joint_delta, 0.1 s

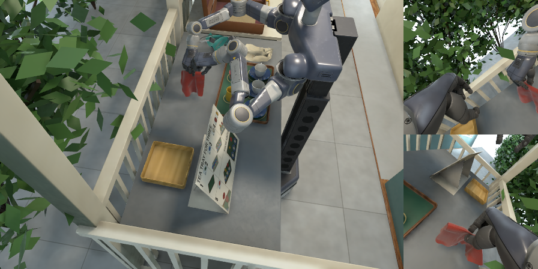R joints 30 83 -92 70 115 -62 -56, 535 -47 189, 0 1 -100, 4 100 1, 0, tips 15 38 125, 16 52 126, 6 45 63, -10 43 56, -22 41 51. L joints 47 92 -68 124 52 -87 67, 478 124 373, 30 -3 -95, -95 8 -30, 21, tips 15 -21 124, 15 -72 126, 7 -43 74, -10 -40 66, -21 -39 59. Torso joints 632. Base. Camera 303 1097 1270, 9 -57 -82, -99 -16 0

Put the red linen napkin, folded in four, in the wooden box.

Rt501514495i502487495m500500500r500500500l500500500 L500500500500500500500499t500499500i500500500m500500499l499500500 B500558500
